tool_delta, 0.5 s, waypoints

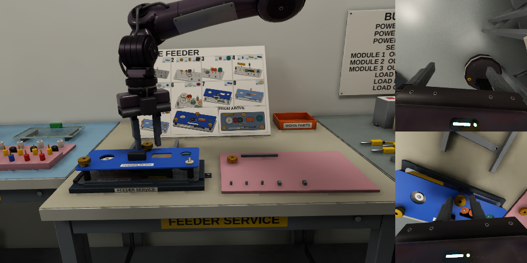R -126 237 653, 1 100 0, 90 -1 43, 36. L -429 150 269, 0 100 0, 65 0 76, 110. Base. Camera 307, -1 31 95, 100 4 0

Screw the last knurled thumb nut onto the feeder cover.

R477556469500501411500 L500500500500500500500 B500500500
